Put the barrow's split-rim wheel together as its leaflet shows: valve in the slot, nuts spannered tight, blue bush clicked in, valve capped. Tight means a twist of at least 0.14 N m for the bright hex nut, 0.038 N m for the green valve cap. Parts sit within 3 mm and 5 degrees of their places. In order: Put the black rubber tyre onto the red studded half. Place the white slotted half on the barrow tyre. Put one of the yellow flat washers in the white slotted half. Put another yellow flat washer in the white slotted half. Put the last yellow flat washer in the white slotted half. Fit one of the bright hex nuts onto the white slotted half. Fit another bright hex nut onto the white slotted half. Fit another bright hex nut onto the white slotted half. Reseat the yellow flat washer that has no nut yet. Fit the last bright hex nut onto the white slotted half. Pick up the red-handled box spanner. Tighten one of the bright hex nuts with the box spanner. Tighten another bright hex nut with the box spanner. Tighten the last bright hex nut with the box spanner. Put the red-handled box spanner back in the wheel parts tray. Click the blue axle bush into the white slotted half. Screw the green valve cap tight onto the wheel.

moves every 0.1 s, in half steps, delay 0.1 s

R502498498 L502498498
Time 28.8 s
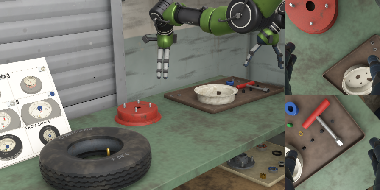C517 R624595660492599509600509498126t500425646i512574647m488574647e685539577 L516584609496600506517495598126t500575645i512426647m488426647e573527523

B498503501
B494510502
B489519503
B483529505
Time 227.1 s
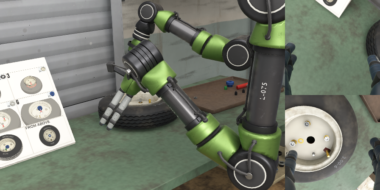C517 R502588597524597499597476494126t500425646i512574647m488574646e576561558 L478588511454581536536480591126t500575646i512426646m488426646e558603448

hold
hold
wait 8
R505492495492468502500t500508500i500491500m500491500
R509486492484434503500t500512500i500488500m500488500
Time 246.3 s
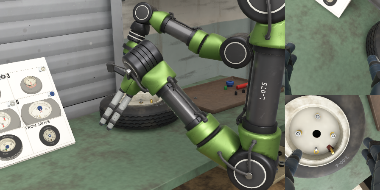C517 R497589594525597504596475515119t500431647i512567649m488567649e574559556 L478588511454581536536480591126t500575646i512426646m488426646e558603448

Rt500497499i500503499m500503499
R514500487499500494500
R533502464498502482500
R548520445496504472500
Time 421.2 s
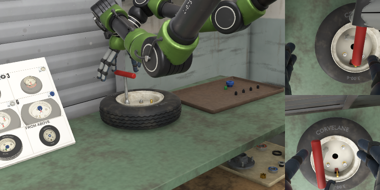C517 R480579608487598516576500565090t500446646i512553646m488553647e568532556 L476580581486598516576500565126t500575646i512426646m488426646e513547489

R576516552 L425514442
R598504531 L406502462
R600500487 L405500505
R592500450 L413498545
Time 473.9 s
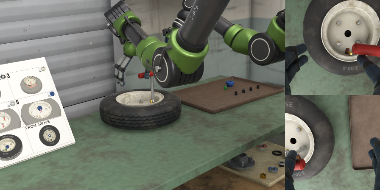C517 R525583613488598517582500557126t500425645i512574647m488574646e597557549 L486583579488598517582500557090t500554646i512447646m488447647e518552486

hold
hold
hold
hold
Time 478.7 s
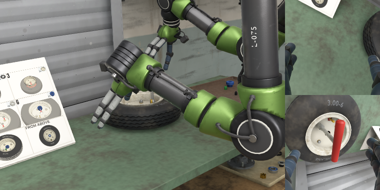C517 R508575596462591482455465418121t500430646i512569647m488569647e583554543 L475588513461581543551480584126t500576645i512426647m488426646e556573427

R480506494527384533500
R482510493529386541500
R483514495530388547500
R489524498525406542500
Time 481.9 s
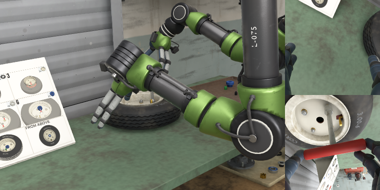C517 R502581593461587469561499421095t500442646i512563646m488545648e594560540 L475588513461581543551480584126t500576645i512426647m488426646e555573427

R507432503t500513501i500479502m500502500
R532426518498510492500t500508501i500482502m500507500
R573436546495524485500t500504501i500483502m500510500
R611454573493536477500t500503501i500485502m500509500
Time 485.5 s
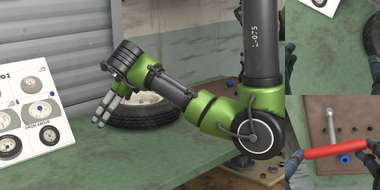C517 R615596673497600502422499437099t500441645i512563645m488550648e617543575 L475588513461581543551480584126t500576645i512426647m488426646e555573427

R469552527515500513500t500504501i500488502
R474558524515500515500t500509501i500484502m500498500
R481566516515500515500t500515501i500480502m500493500
R488570511515500515500t500522501i500476502m500488500
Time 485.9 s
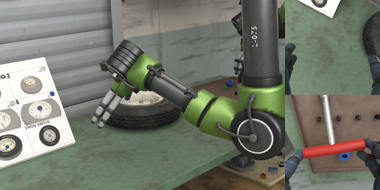C517 R610605678491599509423499437100t500440645i512562646m488553648e616541576 L475588513461581543551480584126t500576645i512426647m488426646e555573427

R493570504515500513500t500520501
R498564498513500512500t500514501i500481502m500498500
R501552494510500510500t500508501i500483502m500505500
R503538493510500508500t500505501i500486502m500508500
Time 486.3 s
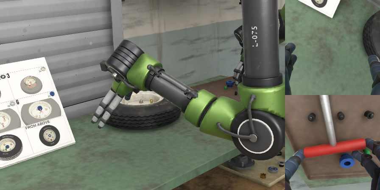C517 R609616679483597516423498437094t500443645i512563646m488543648e617543576 L475588513461581543551480584126t500576645i512426647m488426646e556573427

R503522493t500504501i500487502m500508500
R501510496t500503500i500489501m500506499
hold
Rt500507501i500484502m500499500
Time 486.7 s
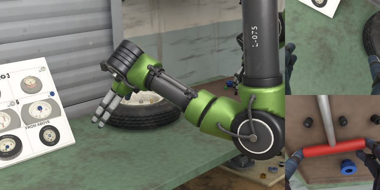C517 R609620679481596520423498437100t500440645i512562646m488552647e619545574 L475588513461581543551480584126t500576645i512426647m488426646e556573427

Rt500511502i500483502m500496501
Rt500510502i500486502m500498501
Rt500505501i500493501m500500499
Rt500499499i500499500m500503499
Rt500498499i500501500m500504499
Rt500497500i500502500m500505500
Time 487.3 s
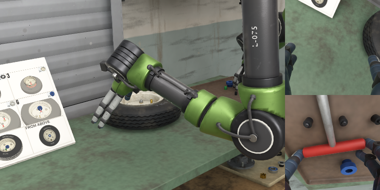C517 R609621679481596520423498437100t500440645i512563646m488551647e619544574 L475588513461581543551480584126t500576645i512426647m488426646e555573427

Rt500496500i500504500m500506500
Rt500494500i500506500m500511500
Rt500496501i500503501
Ri500499501m500507500
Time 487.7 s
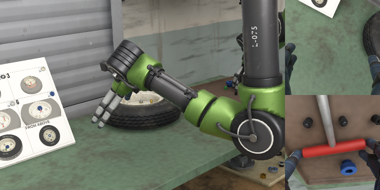C517 R609621679481596520423498437110t500435645i512567645m488558647e619544574 L475588513461581543551480584126t500576645i512426647m488426646e555573427

hold
hold
R501494496m500501499
R501486496i500499500
R501472496
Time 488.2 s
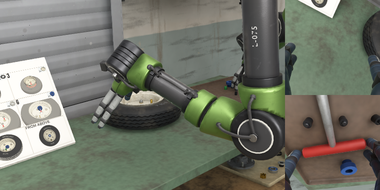C517 R609621679481596520423498437116t500433646i512567646m488565647e619545574 L475588513461581543551480584126t500576645i512426647m488426646e555573427

R500456498
R500442498
R496428499
R492424502
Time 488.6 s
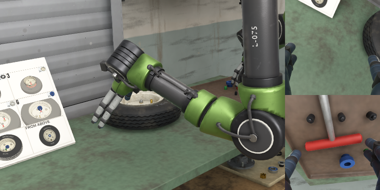C517 R609615679481596520423498437116t500433646i512566646m488565646e619546572 L475588513461581543551480584126t500576645i512426647m488426646e555573427

R488428502
R488446502
R492466502
hold
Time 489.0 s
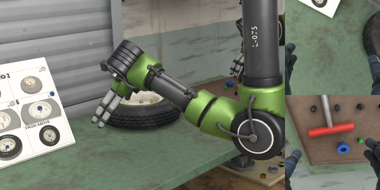C517 R607604680481596520423498437116t500433646i512566646m488565646e618546572 L475588513461581543551480584126t500576645i512426647m488426646e555573427

R498492498
hold
hold
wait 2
R499496496
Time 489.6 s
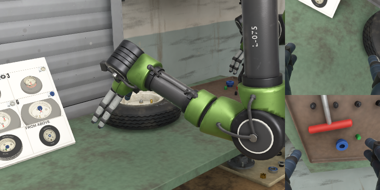C517 R607603680481596520423498437116t500433646i512566646m488565646e618546572 L475588513461581543551480584126t500576645i512426647m488426646e555573427

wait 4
L500498498
Re500506502 Le495510503
Re500516502 Le491518506
Re500526502 L499498496e489528508
Re498532502 Le486536509
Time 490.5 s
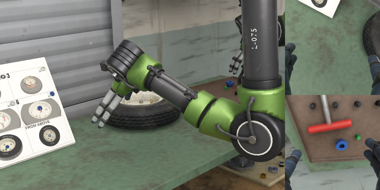C517 R607603680481596520423498437116t500433646i512566646m488565646e618547572 L475588513461581543551480583126t500576645i512426647m488426646e555574427

R499494496e499536504 Le484542512
R500494498e499542504 L500496498e481548514
Re499544506 Le477554515
Re500548508 Le475556517
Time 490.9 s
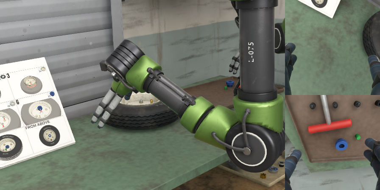C517 R607602680481596520423498437116t500433646i512566646m488565646e618553572 L475588513461581543551480583126t500576645i512426647m488426646e553580428

Re500548508 Le473558520
Re498548509 Le472558520
Re498546511 Le470558521
Re498544511 Le468556523
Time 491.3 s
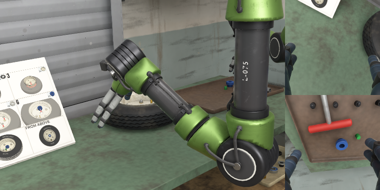C517 R607602680481596520423498437116t500433646i512566646m488565646e618561573 L475588513460581543551480584126t500576645i512426647m488426646e549589431

Re498542511 L501500496e468554523
Re498536511 Le470548521
R501498496e498532511 Le473542520
Re498526509 L500500498e477534517
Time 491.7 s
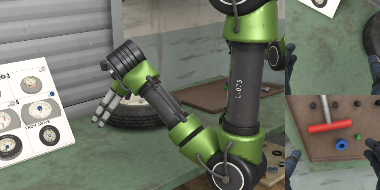C517 R607602680481596520423498437116t500433646i512566646m488565646e618568574 L475588513461581543551480584126t500576645i512426647m488426646e545598434

R501500496 L500502498e481526514
Le486518509
hold
hold
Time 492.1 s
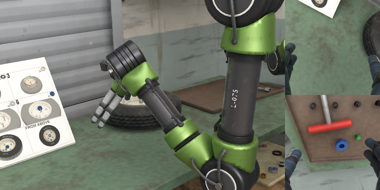C517 R607602680481596520423498437116t500433646i512566646m488565646e617572575 L475588513461581543551480584126t500576645i512426647m488426646e542602436

hold
hold
R499500484489538506500t500508500i500491500m500491500
R500500469482580512500t500512500i500487500m500487500
R497498458479612519500t500512500i500487500m500487500
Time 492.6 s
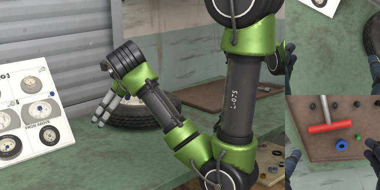C517 R607603679481596519421496439113t500434646i512564646m488564646e617572576 L475588513461581543551480584126t500576645i512426647m488426646e541603436

R498500451485624524500t500511499i500487500m500487500
R500500449503624532500t500511500i500487500m500487500
R501502447523620540500t500512500i500487500m500487500
R501504445539614551500t500513500i500488500m500487500
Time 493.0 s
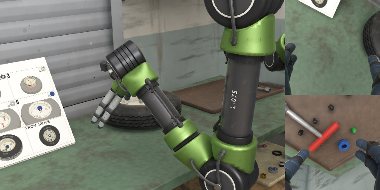C517 R606603673481595524402481498082t500449645i512548646m488548646e615570577 L475588513461581543551480584126t500576645i512426647m488426646e541603436

R499504445550608561500t500512500i500488500m500488500
R495504448548602572500t500511500i500495500m500495500
R490506453537598580500t500505500i500495500m500495500
R483508469518596588500t500501500i500499500m500499500
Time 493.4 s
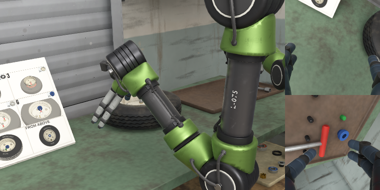C517 R606603666479579558427448544054t500463645i512535646m488534646e619584563 L475588513461581543551480584126t500576645i512426647m488426646e541603436

R475510489501592594500t500506499i500493500m500493500
R473510510476592591500t500502500i500498500m500499500
R477510525456590585500t500507499i500495500m500495500
R481506535438590574500t500499500i500501500m500501500
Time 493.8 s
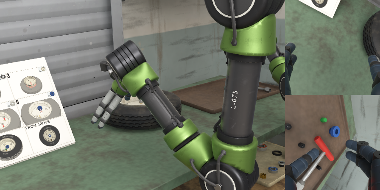C517 R602605663479564574489424564046t500468645i512531647m488531646e622590555 L475588513461581543551480584126t500576645i512426647m488426646e541603436

R483504536425590563500
R485502538414590549500m500502500
R485500534409588535500
R488498531415584522500
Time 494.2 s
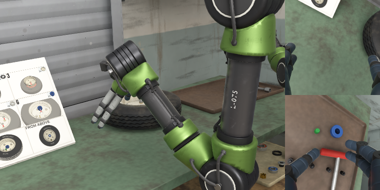C517 R599607669485582555549458576046t500468645i512531647m488531646e623579570 L475588513461581543551480583126t500576645i512426647m488426646e541603436

R489498527423578512500
R491500524434578508500
R489502527448590507500
R488504531460608504500
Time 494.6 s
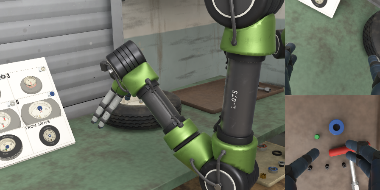C517 R597607674493598519583495556047t500467645i512532646m488532646e623557587 L475588513461581543551480583126t500576645i512426647m488426646e541603436

R485508536474624501500
R483508538484632499500
R484510540491634498500
R483508538495626497500
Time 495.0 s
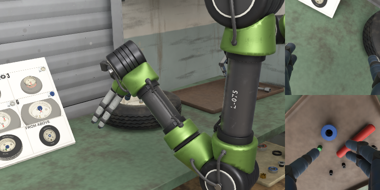C517 R596609679498600502600502497047t500467645i512532646m488532646e622549591 L475588513461581543551480584126t500576645i512426647m488426646e541603436

R487506527500590498500
hold
R499500504
hold
